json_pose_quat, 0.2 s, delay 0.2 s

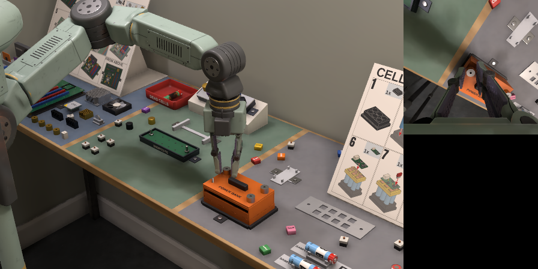R 485 -430 74, 0 0 -100, 27 -96 0, 24. Base. Camera -648 -953 856, 78 40 -49, 43 -90 -5
{"arm": {"position": [0.485, -0.430, 0.074], "rotation": [0.001, -0.991, -0.135, 0.002], "gripper": 0.024}, "base": [0.000, 0.000, 0.000]}

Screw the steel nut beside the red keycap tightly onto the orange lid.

{"arm": {"rotation": [0.000, -0.916, -0.400, 0.002], "gripper": 0.008}}
